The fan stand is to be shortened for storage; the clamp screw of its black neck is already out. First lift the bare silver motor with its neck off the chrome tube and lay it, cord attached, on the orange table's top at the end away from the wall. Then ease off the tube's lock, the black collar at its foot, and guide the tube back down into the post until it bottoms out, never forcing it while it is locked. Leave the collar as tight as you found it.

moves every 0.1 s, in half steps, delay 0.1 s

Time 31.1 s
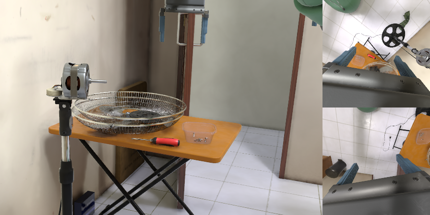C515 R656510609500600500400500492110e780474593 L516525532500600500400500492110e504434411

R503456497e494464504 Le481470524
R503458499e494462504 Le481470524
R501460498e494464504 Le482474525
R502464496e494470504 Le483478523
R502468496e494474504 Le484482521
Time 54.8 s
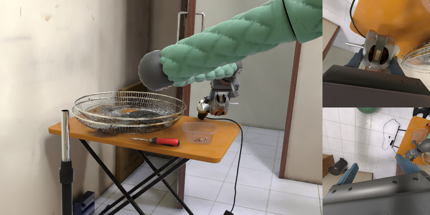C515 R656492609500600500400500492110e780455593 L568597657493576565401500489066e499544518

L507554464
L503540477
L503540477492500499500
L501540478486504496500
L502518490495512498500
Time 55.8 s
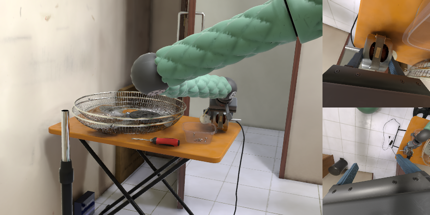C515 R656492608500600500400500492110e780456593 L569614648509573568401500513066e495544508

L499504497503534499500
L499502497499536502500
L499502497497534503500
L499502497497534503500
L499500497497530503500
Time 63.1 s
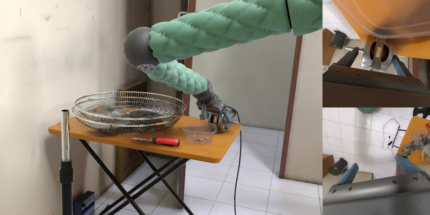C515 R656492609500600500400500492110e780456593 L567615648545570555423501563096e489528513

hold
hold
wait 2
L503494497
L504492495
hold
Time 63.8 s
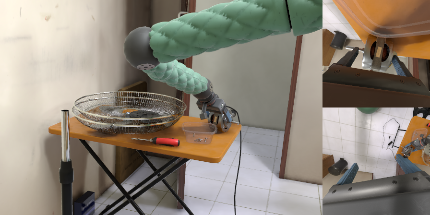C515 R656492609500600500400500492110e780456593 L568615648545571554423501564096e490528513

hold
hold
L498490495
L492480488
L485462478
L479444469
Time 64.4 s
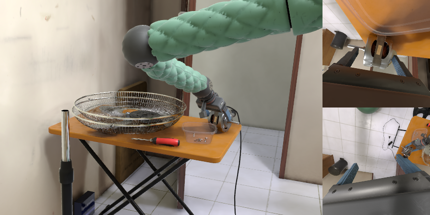C515 R656492609500600500400500492110e780456593 L566612646545571554423501564096e489527511

L477424468
L480408471
L487398479
L493396486e487462485
L494396480500498500500e487460481
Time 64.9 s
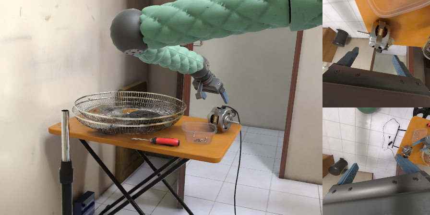C515 R656492609500600500400500492110e780456593 L561589639545571555423500563096e482516501

L489404465500496500500e484464467
L484418443500492500500e479460447
L478438425500488500500
L474458410502484501500
L475474404502482501500
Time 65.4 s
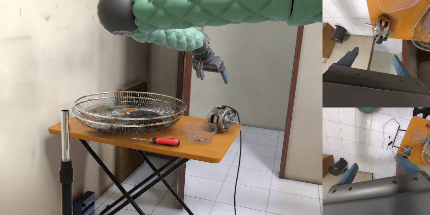C515 R656492609500600500400500492110e780456593 L556569627541571558419500558096e476503486

L474482401500482500500
L472484405500482500500
L466484402500480500500
L463488405500480500500
L450494410502480501500
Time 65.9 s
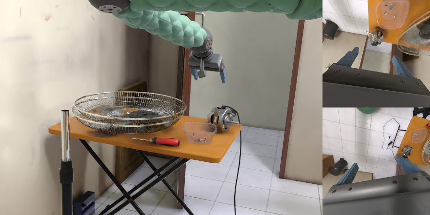C515 R656492609500600500400500492110e780456593 L547563599529570565409499541096e473490459

L438500418502478501500
L425506432500476500500
L416514443500474500500e512474438
L408522460502476501500
L402526470502476501500
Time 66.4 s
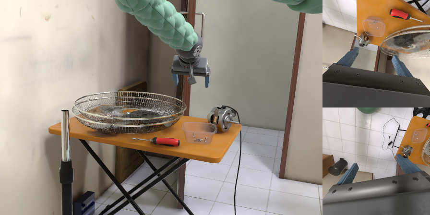C515 R656492609500600500400500492110e780456593 L529565581515570570402499521096e476476435

L403532473500474500500
L408534471502474501500
L408540460502472501500
L417540450502472501500
L426546439502470501500e509528465
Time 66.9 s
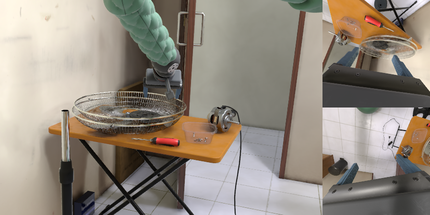C515 R656492609500600500400500492110e780456593 L500576571495568573400499494096e478474425

L438548433502470501500e511534461
L447548427502472501500e513532460
L452552420500472500500e516534454
L455552419500470500500e516536453
L452548420502470501500e517536462
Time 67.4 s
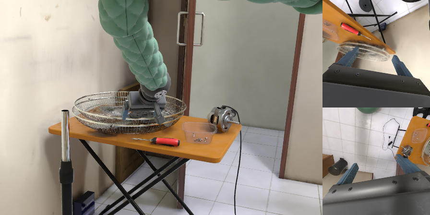C515 R656492609500600500400500492110e780456593 L483591551475567570406499467096e483482410

Re491504505 L444548423502470501500e515532465
Re491502505 L434546427500472500500e515532472
L423542436500472500500
L418538444500472500500
L414534451501474503500
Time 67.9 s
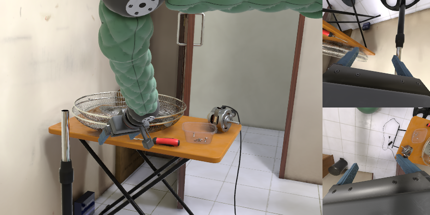C515 R656492609500600500400500492110e780456593 L467603534459566562416500445096e489491398

L409536458502476501492
L414546473500480500500
L424554489500484500490
L440556502500490500500
L461550509500494500497
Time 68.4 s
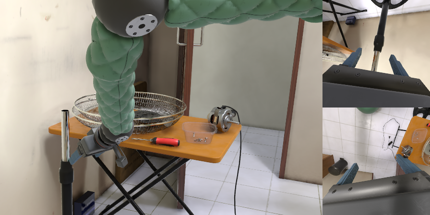C515 R656492609500600500400500492110e780456593 L442618525446566553430500429080e488499400

L478534510
L490518507
L497506503
hold
hold
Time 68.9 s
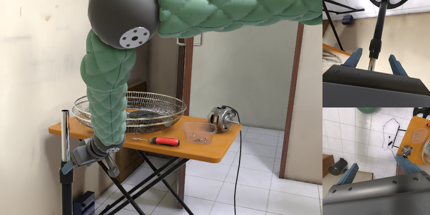C515 R656492609500600500400500492110e780456593 L437626527446566552431500427077e485504407

hold
L498502504
L492508509e482496540
L481518518499500502500e461464588
L474528524e451452627
L468536532e454460644
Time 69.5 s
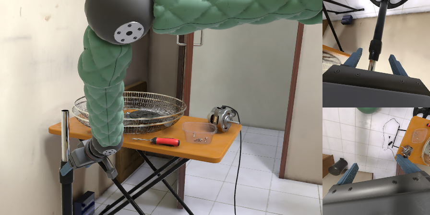C515 R656492608500600500400500492110e780456593 L435628530445566552431500428077e482501415

L466540533e465478644
L469536530
L474526525
L481518518
L489510510
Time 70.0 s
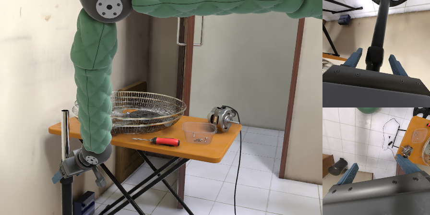C515 R656492609500600500400500492110e780456593 L427639537445566552431500428077e474494446

L496504505
hold
hold
L501494498502500501495
hold
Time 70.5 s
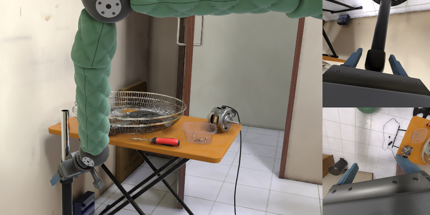C515 R656492609500600500400500492110e781456593 L424642540445566552431500428077e473495452

hold
L503496499500498500495
hold
L500494500500500500495
hold
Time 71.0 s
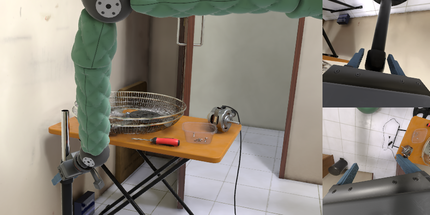C515 R656492609500600500400500492110e781456593 L424642540445565552431500427067e473495453

L501494498500500500495
hold
L503496499499500502495
hold
L503494499500500500495
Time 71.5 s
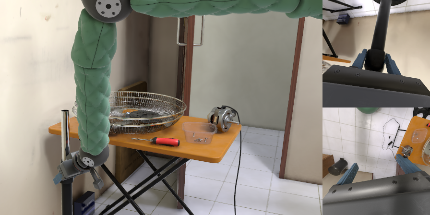C515 R656492609500600500400500492110e781456593 L424642540445565552431500427052e473495453

L501494498
L501494498500500500495
hold
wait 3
L501494498500498500500
L499494497500492500500
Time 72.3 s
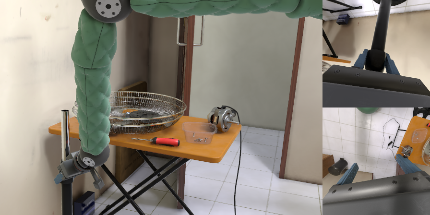C515 R656492609500600500400500492110e781456593 L424642540445566551431499427047e473495453

L500494496500484500500
L500494496502476501500
L498494495502470501500e499508537
L498494495502466501500
L500494496502464501500e500512544
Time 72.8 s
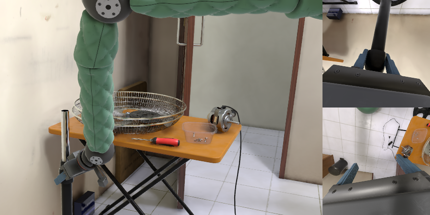C515 R656492609500600500400500492110e781456593 L424642540437566542444499417047e473495455

Re488506508 L501494494502462501500e499514541
L501494494502462501500
L501494494502456501500
L501494494502458501500e502522540
Re489498504 L502494496500462500500
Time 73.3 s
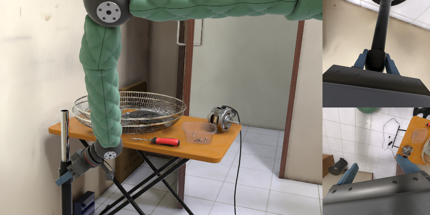C515 R656492609500600500400500492110e781457593 L423642538427566518476499403047e473497462

L502494496502462501500e504522545
L502494496501464503500
L502494495501464503500
L502494496499462502500
L502494496499462502500
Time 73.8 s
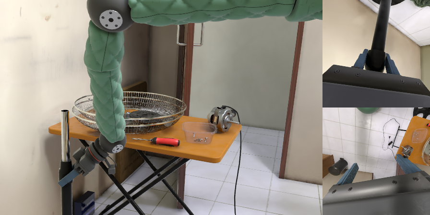C515 R656492609500600500400500492110e781456593 L423642537425566492510499401047e474501469

L502494496499464502500
L502494496499464502500
L502494495499464502500
L504494495499462502500
L503494497499462502500
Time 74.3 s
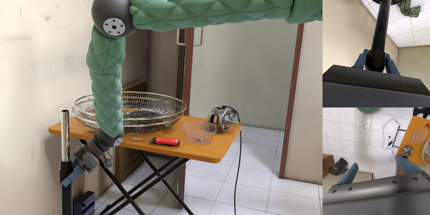C515 R656492609500600500400500492110e781456593 L424642535433566467544499410047e475504477

L505494498499464502500
L505494498499462502500
L505494498499464502500e512524553
L505494498499464502500
L505494498499462502500
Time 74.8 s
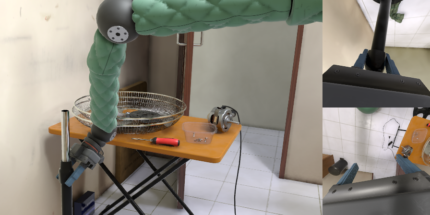C515 R656492609500600500400500492110e781456593 L424642534446566447570500428047e476508485

L505494498499462502500
L505494498500464500500
L504494500500464500500
L506494501500462500500
L506494501498464499500
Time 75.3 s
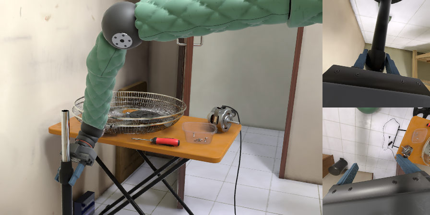C515 R656492609500600500400500492110e781456593 L426642533470566431591500460047e478512492

L506494501498464499500
L506494501498464499500
L506494501500462500500
L504494500500464500500e519536546
L504494502498468499500
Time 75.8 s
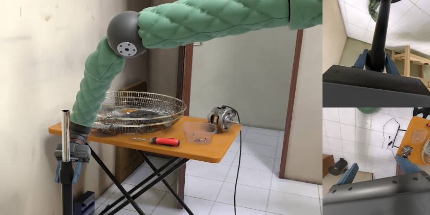C515 R656492609500600500400500492110e781456593 L427642533492566425599500489047e481518497

L504494502498476499500
L502494501500482500500
L500494500500488500500
hold
hold
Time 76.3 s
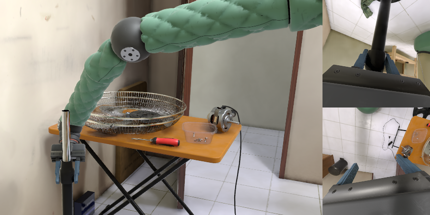C515 R656492609500600500400500492110e781456593 L428642533511566425599500514047e483521500

hold
L500494500500500500519
hold
hold
hold
L501492498
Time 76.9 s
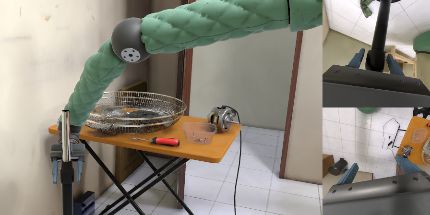C515 R656492609500600500400500492110e781456593 L428642533512566425599500515066e483521501

L501484498
L501470498
L501450498
L501428498500500500497
L502410496
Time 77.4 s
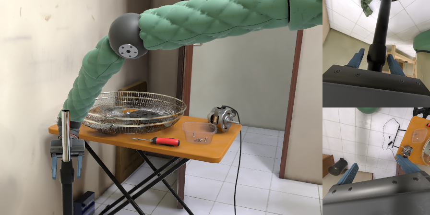C515 R656492609500600500400500492110e781456593 L428636534511566425599500515066e481517497

L502398496
L501404498498500499497
L501422498
L503446499498498499497
L503466499
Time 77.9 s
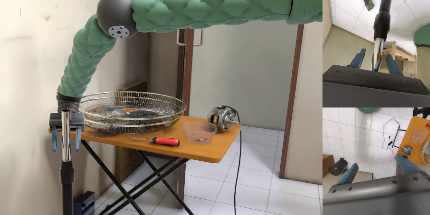C515 R657492608500600500400500492110e781456593 L428614534511566425599500514060e476504484

L501482498500500500497
L502490496
L503494497500500500497
L503496499
L503496499500500500497
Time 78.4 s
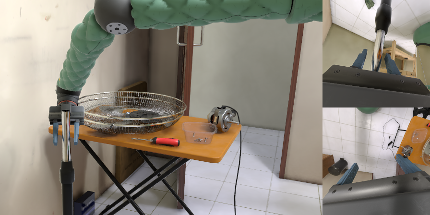C515 R656492609500600500400500492110e781456593 L428608533512565425599500515051e475502482

hold
L501496498500500500497
Le505508524
L503496499500500500497
hold
